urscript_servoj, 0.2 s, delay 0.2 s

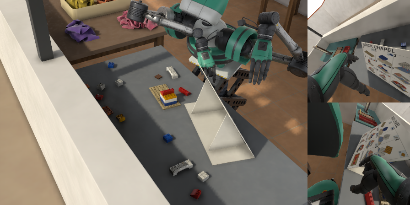R joints 134 16 -90 133 -97 55 -101, 257 143 125, -22 9 -97, 60 80 -6, 47, tips 15 4 124, 15 90 125, 6 44 74, -10 41 66, -21 39 60. L joints 53 93 20 116 88 -114 43, 390 423 337, 0 0 -100, -91 -42 0, 96, tips 15 12 123, 21 -106 124, 4 -106 125, -13 -107 122, -28 -104 102. Torso joints 110. Base. Camera 1584 971 1189, -57 -53 -63, -68 73 0
servoj([2.3343, 0.2746, -1.5722, 2.3279, -1.6951, 0.9645, -1.7557]) # right
rq_move(129) # right
set_thumb([0.015, 0.004, 0.124]) # right
set_index([0.015, 0.090, 0.125]) # right
set_middle([0.006, 0.044, 0.074]) # right
set_ring([-0.010, 0.041, 0.066]) # right
set_little([-0.021, 0.039, 0.060]) # right
servoj([0.9234, 1.6214, 0.3575, 2.0176, 1.5304, -1.9818, 0.7547]) # left
rq_move(0) # left
set_thumb([0.015, 0.012, 0.123]) # left
set_index([0.021, -0.106, 0.124]) # left
set_middle([0.004, -0.106, 0.125]) # left
set_ring([-0.013, -0.107, 0.122]) # left
set_little([-0.028, -0.104, 0.102]) # left
set_torso([0.110])
set_base([0.000, 0.000, 0.0000])

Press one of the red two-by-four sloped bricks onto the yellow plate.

servoj([2.3358, 0.2454, -1.5821, 2.3183, -1.7473, 0.9632, -1.6886]) # right
rq_move(73) # right
set_thumb([0.015, -0.011, 0.124]) # right
set_index([0.015, 0.104, 0.124]) # right
set_middle([0.006, 0.044, 0.075]) # right
set_ring([-0.010, 0.040, 0.065]) # right
set_base([0.000, 0.000, -0.0001])
